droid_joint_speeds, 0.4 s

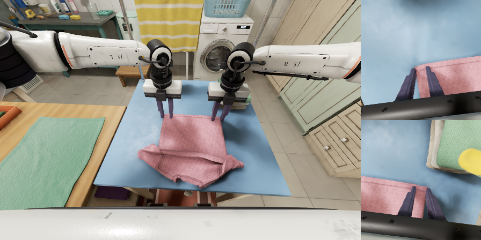R joints 100 36 -106 97 -83 79 64, 477 -163 816, 0 0 -100, -8 -100 0, 28. L joints 100 17 -107 84 -78 78 59, 494 61 817, -1 0 -100, -8 -100 0, 28. Torso joints 266. Base. Head 0 52. Camera 145 0 1227, 61 0 -79, 0 -100 0

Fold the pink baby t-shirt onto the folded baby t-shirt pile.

[-0.02, -0.02, 0.00, -0.01, -0.01, -0.02, 0.01, 0.86, -0.02, -0.02, -0.01, -0.02, -0.01, -0.01, 0.00, 0.86, 0.000, 0.000, 0.000, 0.000, 0.00, 0.00]
